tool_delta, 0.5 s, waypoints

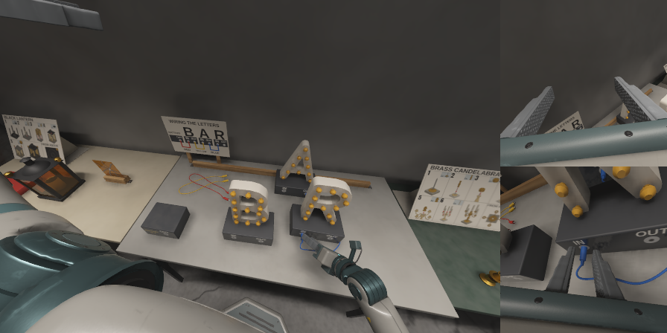R 246 710 280, -26 63 73, 83 53 -15, 30. L -304 19 405, 65 22 73, 73 7 -68, 107. Base. Camera 781, 0 71 71, 100 0 0

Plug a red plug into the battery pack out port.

R568570391486502483503 L348501586465475512479 B500500500
